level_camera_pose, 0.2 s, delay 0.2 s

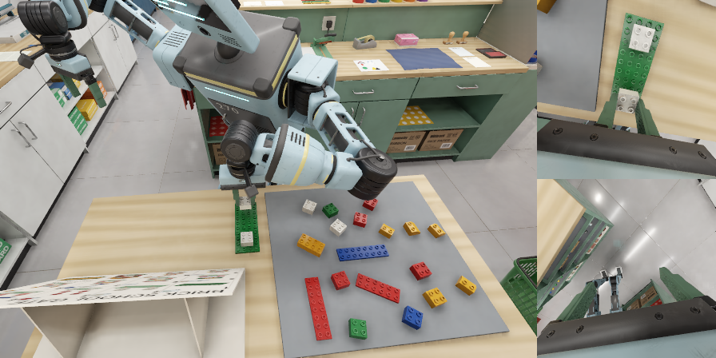R -534 404 703, 0 100 0, -87 0 49, 110. L -63 569 446, 0 100 0, -100 0 -9, 30. Base. Camera 625, 0 73 68, 100 0 0
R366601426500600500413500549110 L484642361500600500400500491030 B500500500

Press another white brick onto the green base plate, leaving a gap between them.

L484644362499600500400499491001
